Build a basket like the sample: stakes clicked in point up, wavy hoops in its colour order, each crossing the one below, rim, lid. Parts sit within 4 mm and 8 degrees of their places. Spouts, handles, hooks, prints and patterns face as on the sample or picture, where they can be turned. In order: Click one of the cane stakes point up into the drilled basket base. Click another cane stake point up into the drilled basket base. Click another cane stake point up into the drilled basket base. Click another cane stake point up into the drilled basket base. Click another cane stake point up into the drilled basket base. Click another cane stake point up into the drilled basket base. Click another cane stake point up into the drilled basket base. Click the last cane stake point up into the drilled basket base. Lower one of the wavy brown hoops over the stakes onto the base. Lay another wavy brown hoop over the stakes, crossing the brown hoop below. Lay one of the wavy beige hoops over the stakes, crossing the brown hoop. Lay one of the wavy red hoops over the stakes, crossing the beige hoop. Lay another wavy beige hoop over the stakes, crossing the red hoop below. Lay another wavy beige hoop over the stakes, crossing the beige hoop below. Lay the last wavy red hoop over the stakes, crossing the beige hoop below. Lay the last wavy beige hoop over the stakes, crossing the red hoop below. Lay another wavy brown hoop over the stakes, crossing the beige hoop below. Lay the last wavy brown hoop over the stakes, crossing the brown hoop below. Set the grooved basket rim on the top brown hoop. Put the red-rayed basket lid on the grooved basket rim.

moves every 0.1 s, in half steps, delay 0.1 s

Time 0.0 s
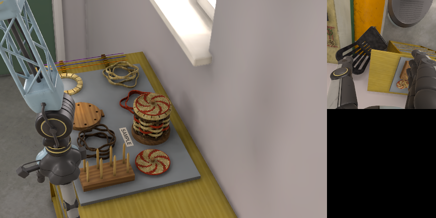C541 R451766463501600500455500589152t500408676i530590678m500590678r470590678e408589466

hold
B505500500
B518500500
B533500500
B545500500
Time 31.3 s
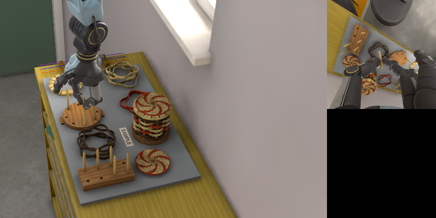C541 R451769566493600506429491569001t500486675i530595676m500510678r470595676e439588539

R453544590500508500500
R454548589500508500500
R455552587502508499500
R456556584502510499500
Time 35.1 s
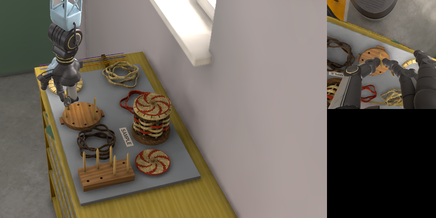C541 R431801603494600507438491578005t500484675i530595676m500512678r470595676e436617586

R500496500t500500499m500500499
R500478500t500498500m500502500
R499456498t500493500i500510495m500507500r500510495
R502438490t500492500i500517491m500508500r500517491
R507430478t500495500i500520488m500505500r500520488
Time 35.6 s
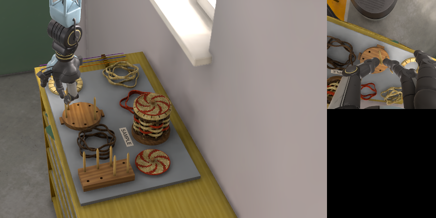C541 R431795603494600507438491578013t500480675i530600674m500517678r470600674e434609583

R516436453t500499500i500515489r500515489
R525450431i500512491r500512491
R533466413i500509493r500509493
R535480403i500506495r500506495
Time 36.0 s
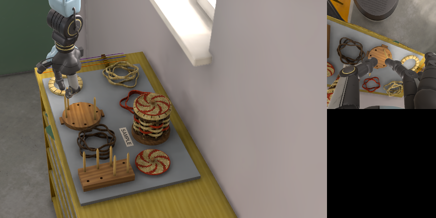C541 R435782591495600507438491578019t500478675i530621660m500520678r470621660e435598568

R536492400
R535500398500500500500
R537506399i500502498r500502498
R536512400
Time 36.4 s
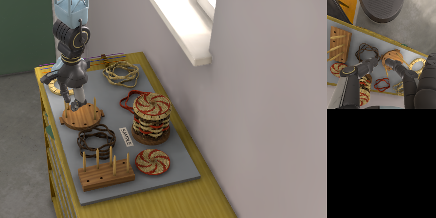C541 R443780570494600507438491578019t500478675i530622659m500520678r470622659e443597549

R536518400i500503497r500503497
R534522401
R534528405
R531532414502500499500
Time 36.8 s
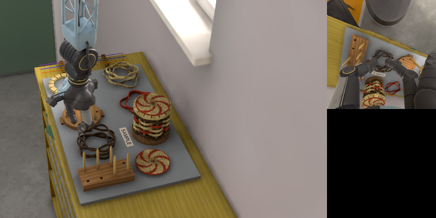C541 R450785548494600507438491578019t500478675i530622659m500520678r470622659e450602530

R523532436
R514528459
R507518483
hold
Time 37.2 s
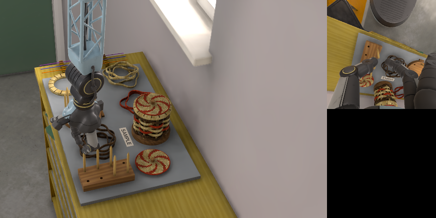C541 R455791535494599508438490578019t500478675i530622659m500520678r470622659e455607520

hold
hold
hold
R501516502499500503500
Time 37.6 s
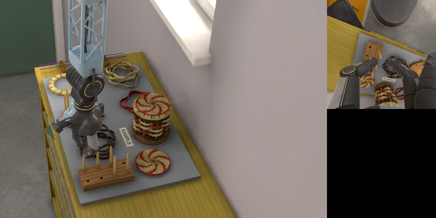C541 R455791536495600508438490578019t500478675i530622659m500520678r470622659e455607520

R501534502
R501540502
R501536502
R500528500
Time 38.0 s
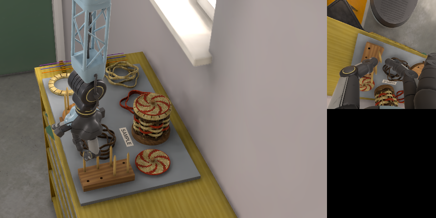C541 R455798536493599508438490578019t500478675i530622659m500520678r470622659e458615522

R499520498
hold
R500502500
hold
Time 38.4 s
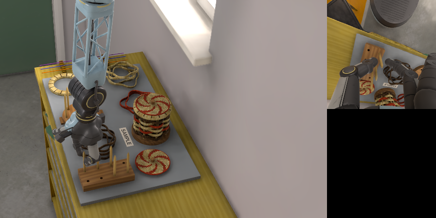C541 R455802536493599508438490578019t500478675i530622659m500520678r470622659e459617523

hold
Ri500503498m500499500r500503498
R500502500t500504500m500496500
hold
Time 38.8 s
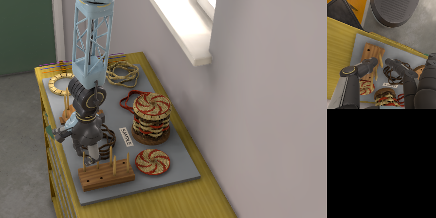C541 R455802536493599508438490578017t500478675i530623658m500519678r470623658e459618523

Rm500496500
Rt500504500m500496500
Rm500496500
Rt500504500m500496500
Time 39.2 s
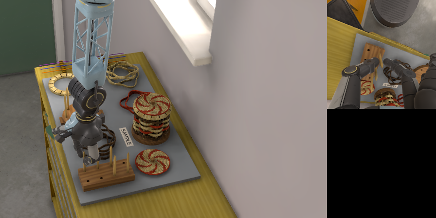C541 R455802536493599508438490578007t500483675i530625657m500514678r470624657e459618523

Rt500504500m500496500
Rt500499500m500499500
Rt500506497i500497503m500488494r500497503
R500496500t500514494i500493506m500476488r500493506
R500480500t500520490i500493506m500470483r500493506
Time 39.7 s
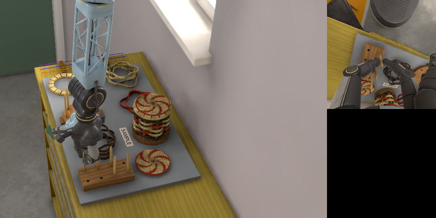C541 R455802536493599508438490578002t500485675i530622659m500510677r470622659e459618523

R500458500i500492506r500492506
R501432502i500492506r500492506
R499414507t500519491i500492506r500492506
R501410524i500492505m500471484r500492505
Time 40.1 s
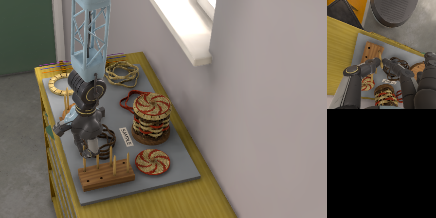C541 R455791536494600508438490578001t500486674i530613666m500510677r470613666e453605520

R500416543i500492505r500492505
R503426566i500492505r500492505e455438530
R502438582i500492505r500492505e461450545
R502448594e467464549
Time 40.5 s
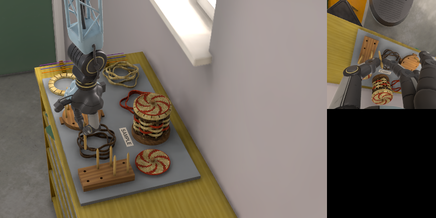C541 R456773547494600508438490578001t500486674i530604672m500510677r470604672e443590525

R504458597e472474551
R505468599e479484554
R504476602e482492557
R504484606500500500500e487500561
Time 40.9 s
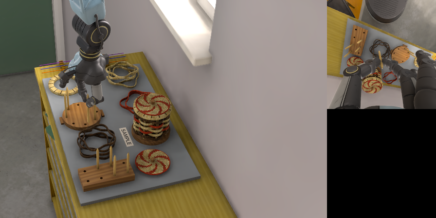C541 R456765568494600508438490578001t500486674i530599675m500510677r470599675e438586537

R504492606
R503504605
R504516602
R503532600
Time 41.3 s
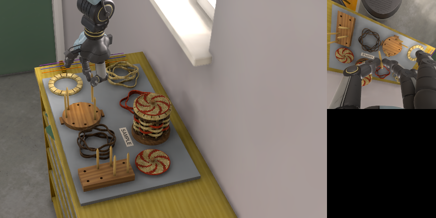C541 R457765594493600507438490578001t500486674i530599675m500510677r470599675e437590551

R504546593
R501566576
R500582556
R502592533
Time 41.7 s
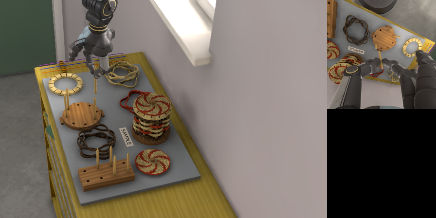C541 R458776610493600507438490578001t500486674i530599675m500510677r470599675e440603567

R500592513
R499576503
R501554497
R501526497
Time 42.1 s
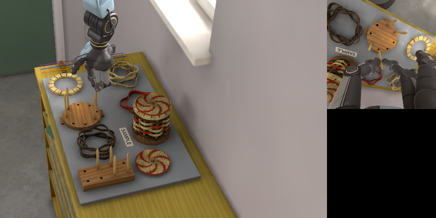C541 R458794613493599507439490578001t500486674i530599675m500510677r470599675e445617573

hold
hold
hold
R500500500
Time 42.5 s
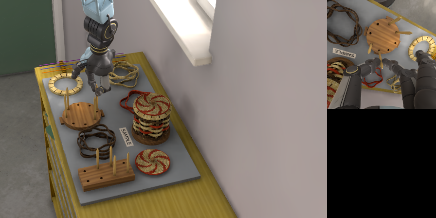C541 R458796613494599508438490578001t500486674i530599675m500510677r470599675e445618573

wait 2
R500502500
R499506498
R499510498
R500512500
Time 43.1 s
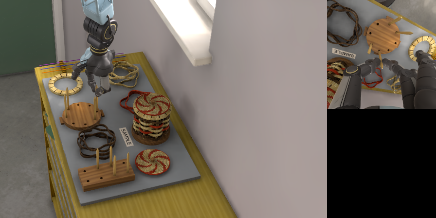C541 R458797613494599508438490578001t500486674i530599675m500510677r470599675e445619574

R500510500
R500510500
R499510498
R499510498499500498500
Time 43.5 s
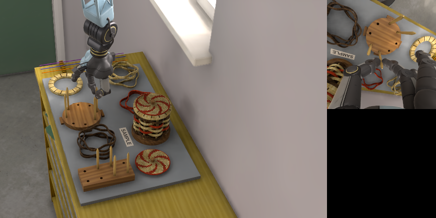C541 R458799613494599508438490578001t500486674i530599675m500510677r470599675e446621574

R499510498
R497510499
R499510498501500497500
R500510500
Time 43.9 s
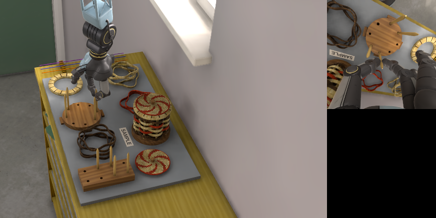C541 R458801612495600508438491578001t500486674i530599675m500510677r470599675e445622576

R498514501500500500500
R500500500
hold
hold
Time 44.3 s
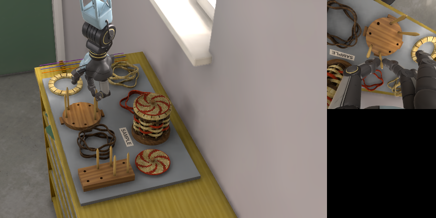C541 R458801612495600508438491578001t500486674i530599675m500510677r470599675e445622576

hold
hold
hold
R497498499t500514494m500479490
Rt500504499m500494498
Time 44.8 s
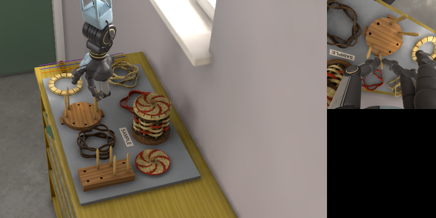C541 R458801612495600508438491578001t500486675i530599675m500510677r470599675e445622576

R498498501t500499500m500500499
Rm500500499
Rt500499499m500500499
R500496500
